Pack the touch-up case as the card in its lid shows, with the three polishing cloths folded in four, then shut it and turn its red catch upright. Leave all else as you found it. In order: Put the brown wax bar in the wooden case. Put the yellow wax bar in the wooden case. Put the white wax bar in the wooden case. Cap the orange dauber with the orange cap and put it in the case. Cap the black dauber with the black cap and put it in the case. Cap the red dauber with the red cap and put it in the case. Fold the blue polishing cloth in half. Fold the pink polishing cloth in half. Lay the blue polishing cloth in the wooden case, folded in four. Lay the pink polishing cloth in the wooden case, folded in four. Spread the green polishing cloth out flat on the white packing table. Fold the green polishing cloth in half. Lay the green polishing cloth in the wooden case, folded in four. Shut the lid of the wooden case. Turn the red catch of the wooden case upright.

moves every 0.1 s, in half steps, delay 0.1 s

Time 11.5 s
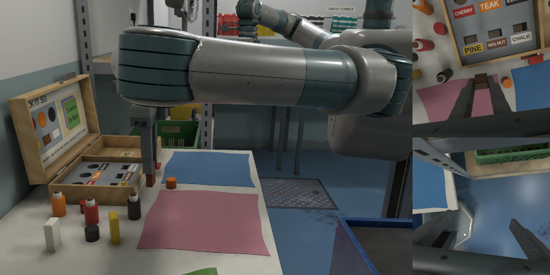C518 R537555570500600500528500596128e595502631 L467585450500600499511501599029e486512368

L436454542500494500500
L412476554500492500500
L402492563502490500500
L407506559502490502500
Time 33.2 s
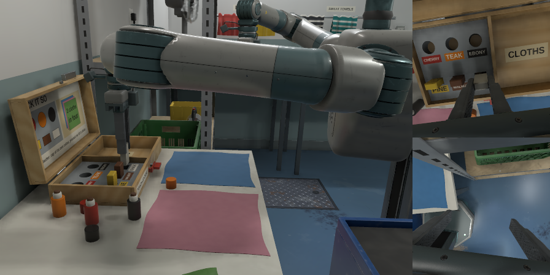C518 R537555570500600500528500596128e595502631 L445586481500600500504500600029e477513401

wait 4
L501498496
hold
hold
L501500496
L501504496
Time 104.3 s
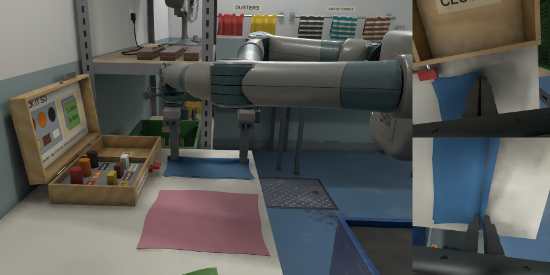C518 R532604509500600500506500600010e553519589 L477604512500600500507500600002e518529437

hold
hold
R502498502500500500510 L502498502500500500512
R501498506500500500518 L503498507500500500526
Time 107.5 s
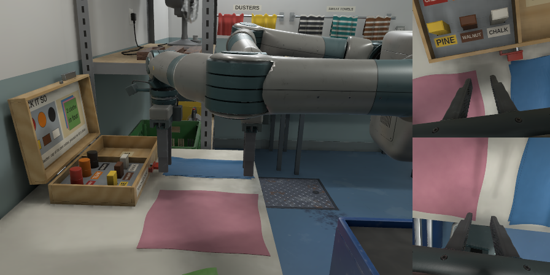C518 R529592456500600501507499600040e534511539 L475592460500600501507499600040e516522385

R496500378 L497502376500498500500
R496500378 L497500376
R498502380 L496502380
R498516394 L498516394
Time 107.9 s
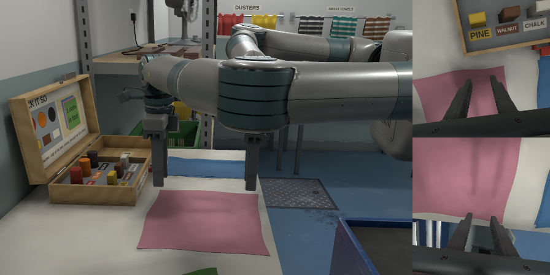C518 R529592439500600501507499600040e533512525 L474592443500600501506499600040e520523372

R500534415 L500532415
R501548445498498500500 L499548443498500500500
R501556472 L501554470e507522485
R500554490 L502556488
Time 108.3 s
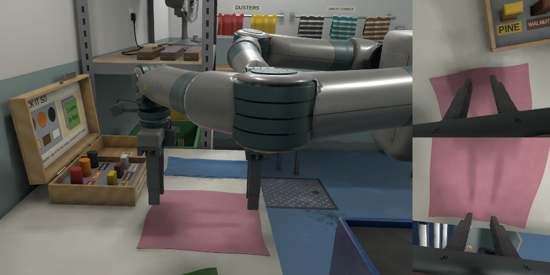C518 R528597426501600501506499600040e534516511 L474597430500600501506499600040e524525361

R502550498 L503550496
R502534500 L502534500
hold
hold
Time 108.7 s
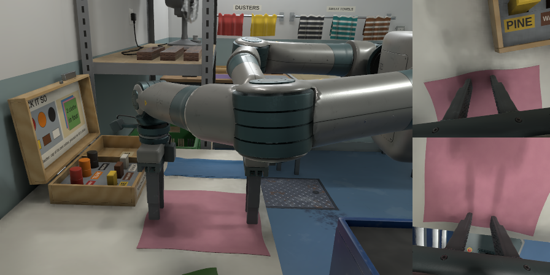C518 R528605426501600500506500600040e534521509 L474605429500600500506500600040e525528361

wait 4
L502496502
R503498505 L501496504
hold
L503498505
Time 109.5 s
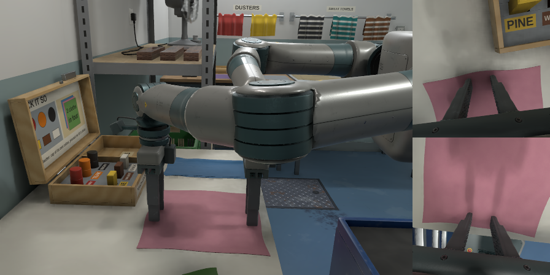C518 R528605426501600500506500600040e534522509 L474605429500600500506500600040e524529361

hold
hold
L502498502
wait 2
R502500502 L502500500
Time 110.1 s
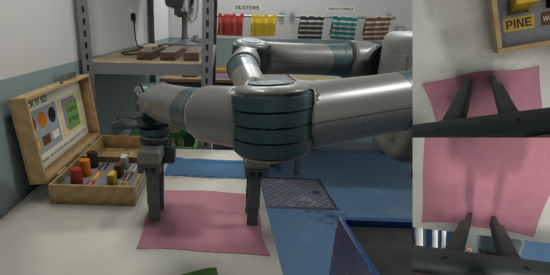C518 R528605426500600500506500600040e534522509 L474605429500600500506500600040e524529361

R502502500 L502504500
R502506500 L502506500
R502506500 L502506500
R502506502 L502508500
L502506500
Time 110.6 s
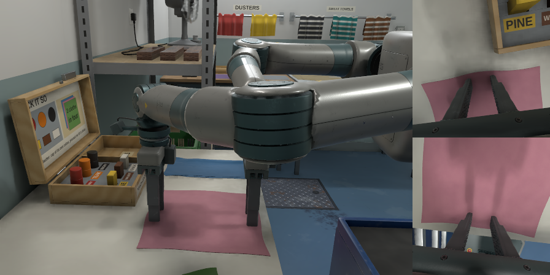C518 R528606426500600500506500600040e534522509 L474606429500600500506500600040e524529361

hold
hold
R502504500 L502504500
R502504500500500500493 L502504500500500498493
hold
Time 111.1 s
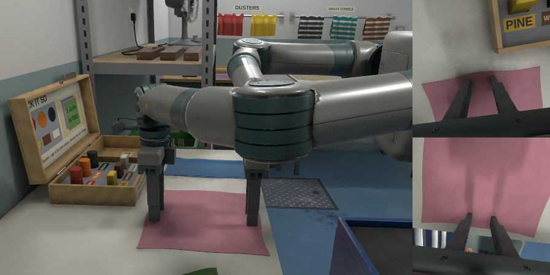C518 R528606426500600500506500600040e534522509 L474606429499600500506500600040e524530361

hold
R502504502500500500503
R502502502500500500496 L504504503500500500496
hold
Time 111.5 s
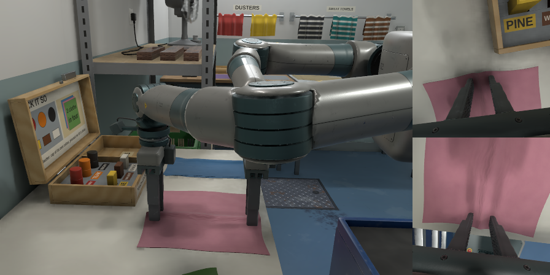C518 R528606426501600500506500600036e534522509 L474606429500600500506500600030e524530361

R502504502
hold
R502504502500500502494 L502504500500500500494
hold
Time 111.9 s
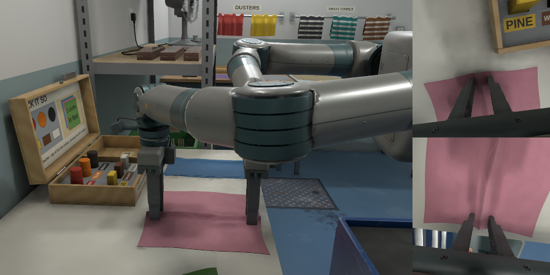C518 R528606426501600500506500600023e534522509 L474606429500600500506500600024e524530361

R502502502 L502504500
hold
R502504502500500500495 L502504500500500498495
hold
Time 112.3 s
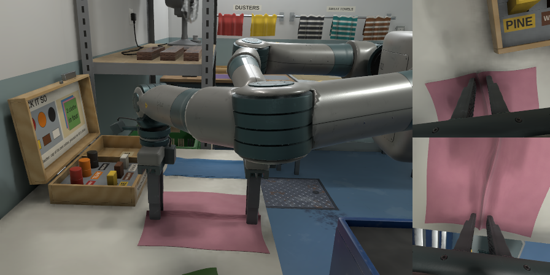C518 R528606426500600500506500600018e534522509 L474606429500600500506500600019e524530361

hold
L502504500500500500500
R502504502500500500495 L502504500500500500494
hold
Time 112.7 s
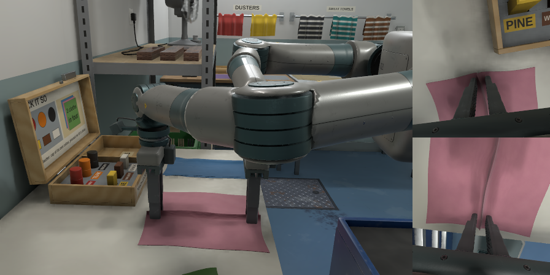C518 R528606426500600500506500600014e534522509 L474606429500600500506500600013e524530361

hold
hold
R502504502500500500495 L504504501500500500496
hold
hold
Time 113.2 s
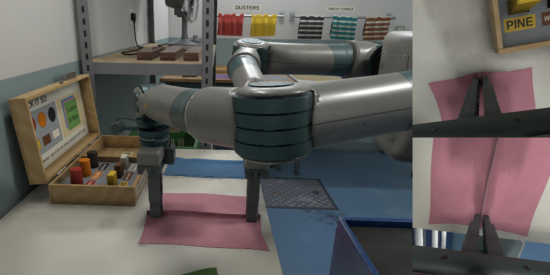C518 R528606426500600500506500600008e534522509 L474606429500600500506500600008e524530361

hold
R502504500500500500497 L502504502500500500497
hold
R502504502500500500505 L502504502500500500505
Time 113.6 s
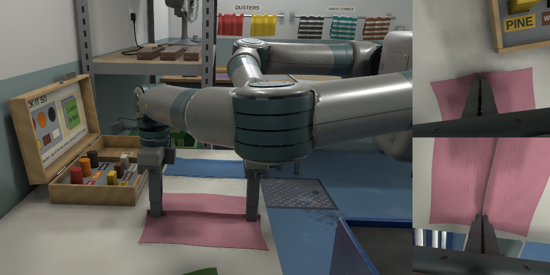C518 R528606426500600500506500600002e534522509 L474606429500600501506500600003e524530361

hold
R502504502500500500497 L504506501500500498497
L504504501500500498497
hold
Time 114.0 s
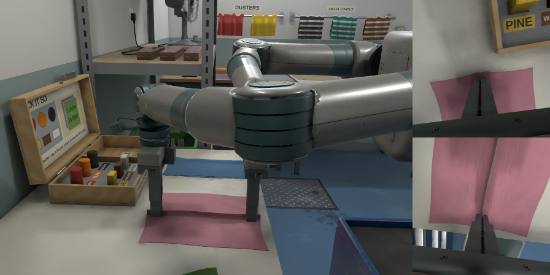C518 R528606426501600500506500600002e534522509 L474606430500600501506499600002e524530361

hold
L502504500498500500500
R502504502500500502504 L502504500498500500504
hold
hold
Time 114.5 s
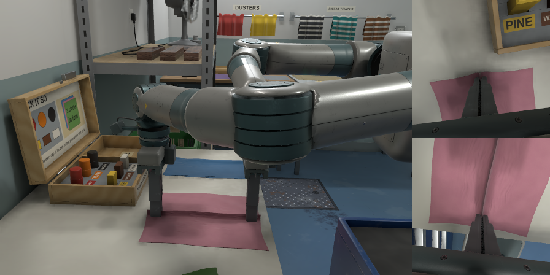C518 R528606426500600500506500600002e534522509 L474606430500600500506500600002e524530361

hold
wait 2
R502490502 L504490501
R502474502502500500500 L504476501
R502458502 L502458500
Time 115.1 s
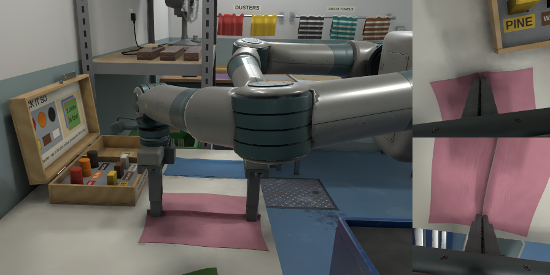C518 R528605426500600500506500600002e534522509 L474605429500600500506500600002e524529361

R504446501 L502444500
R506442501 L504440501
R504440503 L504440501
R502440502e501480504 L502440502e499468504
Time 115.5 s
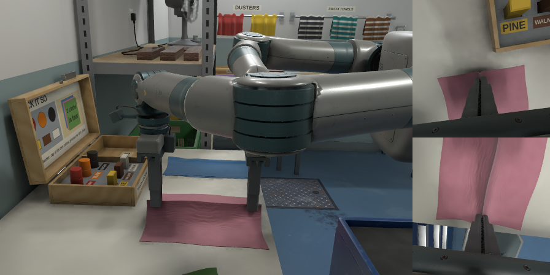C518 R528598426500600500506500600002e534518509 L474598429500600500506500600002e524526361

R502440502500502498500e502470498 L502440500
R502440500e504464501 L502438500
R502440498e505462495 L502440498
R503444492500500500500 L503440492
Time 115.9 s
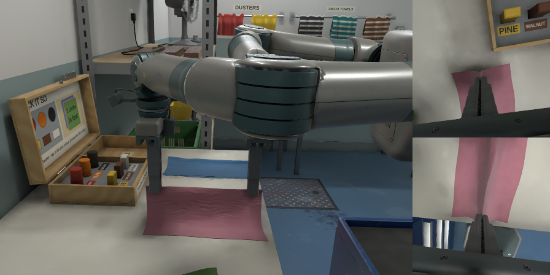C518 R528589426500600501506499600002e534513510 L474589429500600500506500600002e524521361

R502444486 L502442488
R501446480 L501444480
R500448476 L502446476
R500450474 L500452474
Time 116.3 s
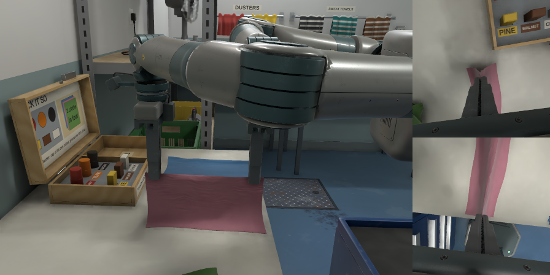C518 R528579423500600501506499600002e536506507 L474580427500600500506500600002e526516359

R502458476 L500458476
R501470484 L501470484
L501482492
hold
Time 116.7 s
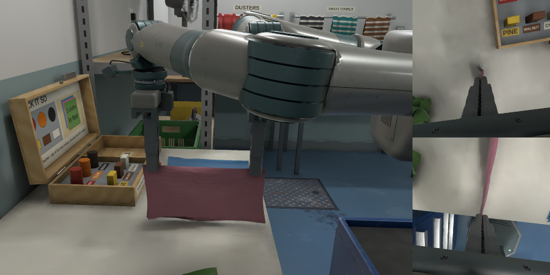C518 R528574420500600501506499600002e537504504 L474575423500600500506500600002e527514358

hold
R504498501
hold
hold
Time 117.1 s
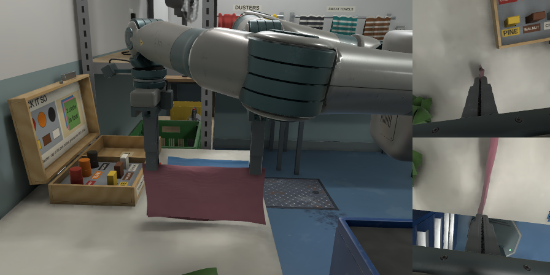C518 R528574420500600501506499600002e537504504 L473574423500600500506500600002e527514357

hold
hold
hold
hold
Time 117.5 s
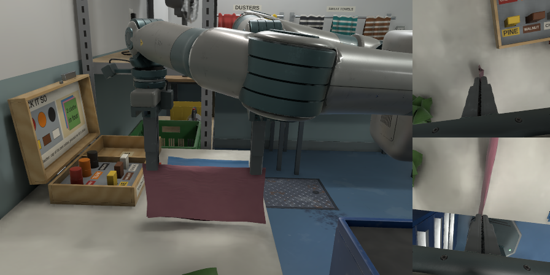C518 R528574420500600501506499600002e537504504 L474574423500600500506500600002e527514357

hold
hold
hold
hold
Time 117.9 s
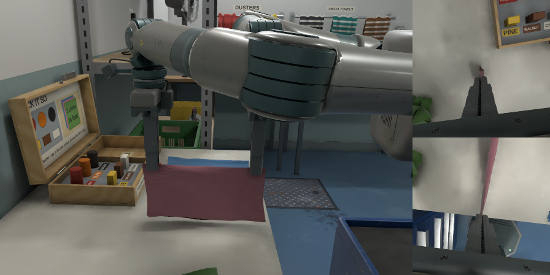C518 R528574420500600501506499600002e537504504 L474574423500600500506500600002e527514357

hold
hold
hold
hold
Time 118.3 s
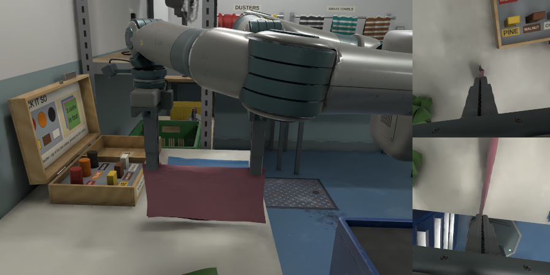C518 R528574420500600501506499600002e537504504 L474574423500600500506500600002e527514357

hold
hold
R504506515498500502500 L504506515498500500500
R503516529494500501500 L503516529494500501500
R505526545490500500500 L505524543492502501500
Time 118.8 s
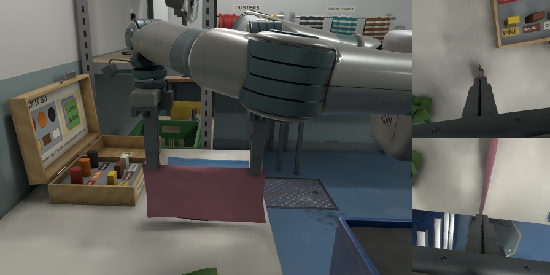C518 R528575421500600500506500600002e537504506 L474575424500600499506501600002e526514359

R503530553488500500500 L505530554489502502500
R505534556488500500500 L505532558489500502500
R507536554490500500500 L505536556489500502500
R506538552490500500500 L505538554489500502500
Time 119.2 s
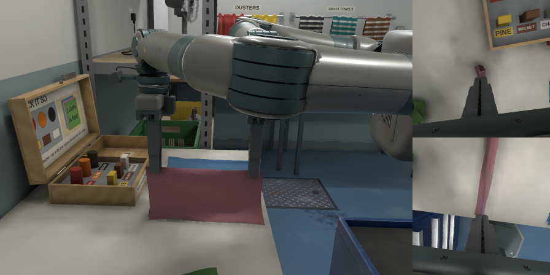C518 R528580428500600494506506600002e535507515 L474580432500600494506506600002e523515365

R505540554490500500500 L506540552490500500500
R505542554490500500500 L506542552490500500500
R505542554490500500500 L506542552490500500500
R506542552490500500500 L503542553489500502500e481516564
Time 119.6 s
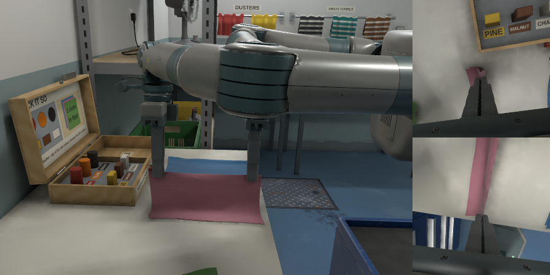C518 R529587437499599488506512599002e533513529 L474587440500599488506512599002e519518376

R506542552490500500500 L504540551489500502500e480514570
R506542552490500500500 L504542551489500502500e482518570
R506544552490500500500 L506542552489500502500e484522570
R506544552488500502500 L506544552489502502500e486522571
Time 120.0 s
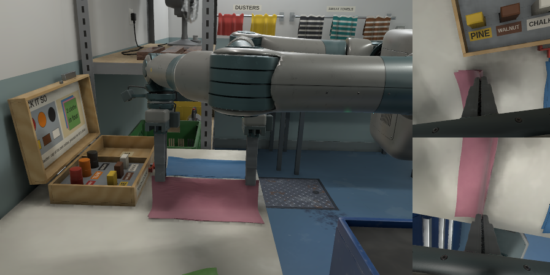C518 R529594445499599483506517598002e534519540 L474594448499598483506517598002e516520386

R504544549488500502500 L506542552489500502500
R504540551490500500500 L506540552489500502500
R506538552490500500500 L506538552489500502500
R506534552492500501500 L504534551
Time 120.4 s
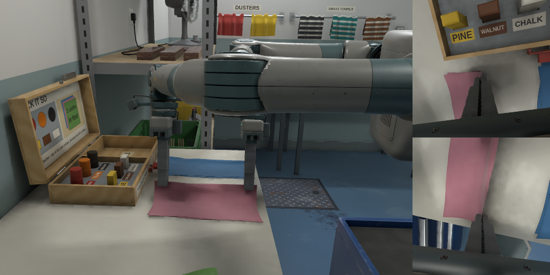C518 R529601452499597477506523597002e536525552 L475601456499597477506523597002e514524396

R504526547 L504526547494500501500
R504516535 L504516535
R503508519498500500500
hold
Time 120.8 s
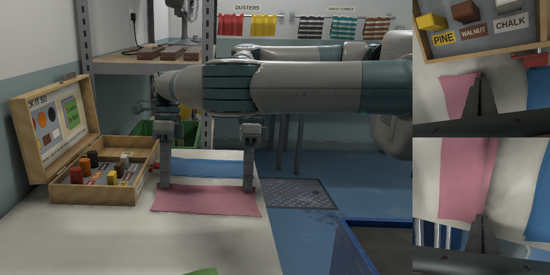C518 R530604459498597474506526596002e538528559 L475604462498597474506526596002e514526404

hold
hold
hold
hold
R503498507500500500512 L501498504500500500512
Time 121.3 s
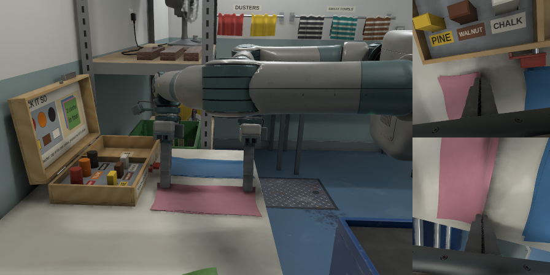C518 R530604459499597474506526596002e538529560 L475604462498597474506526596002e514526404

R502498512500500502526 L502498511500500500526
R501496516 L502496514
R501494516500500500512 L503494519500500500512
R503490517500500500500 L503490519
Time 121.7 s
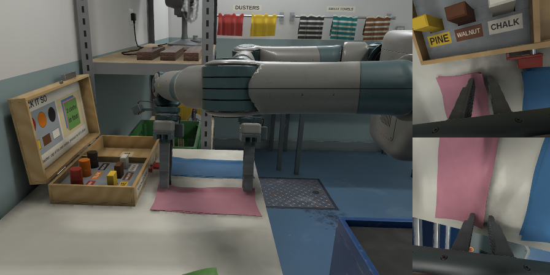C518 R530604460498597474506526596040e538529561 L475604464498597474506526596040e514526405

R504486515 L503486517
R502478512 L502478511
R503472507e501480506 L503472507
R502476502e500482502 L502474502
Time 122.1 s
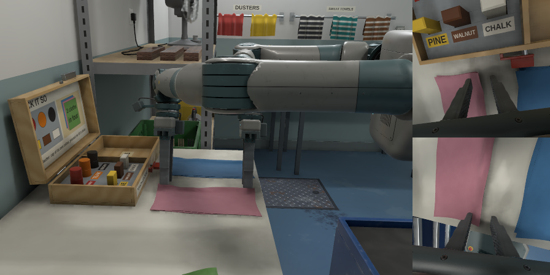C518 R530602463498597474506526596040e539528564 L475602466498597474506526596040e514526408

hold
hold
hold
hold
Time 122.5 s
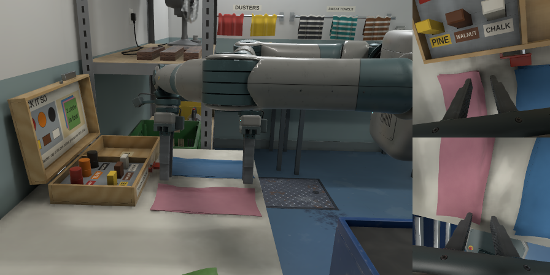C518 R530600463498597474506526596040e539525564 L475600466499597474506526596040e514524408

hold
hold
L502498498
R502498498
hold
L502498498
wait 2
R502482500 L502480498
R502464500 L504462499500502500500
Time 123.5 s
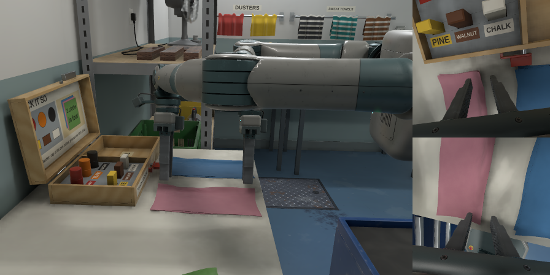C518 R530600463498597474506526596040e539525564 L475600466498597474506526596040e514524408

R504446503 L506444499504508499500
R505436507 L512438500509516497504e502468478
R514434527502500500500 L516448499515526496500e503470460
R522438550506502499500 L523460498519534493500e502484450
